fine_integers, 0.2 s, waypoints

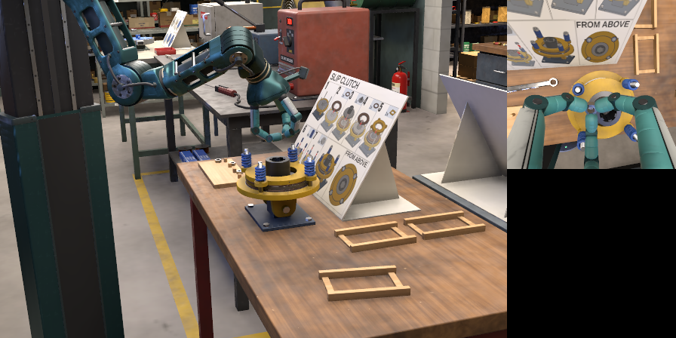R 429 310 171, 24 23 -94, 53 -84 -7, 13, tips 0 -16 136, 13 7 136, -12 7 136. Base. Camera 1456 -641 529, -74 61 -29, 65 76 -4
42859,31002,17097,-28357,-8061,-4467,1307,0,-1584,13566,1260,728,13596,-1223,706,13594,0,0,0

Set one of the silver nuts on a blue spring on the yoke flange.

47621,30252,17541,-29264,-8512,-2909,0,0,-1359,13424,776,465,13275,-776,437,13271,0,-2,0
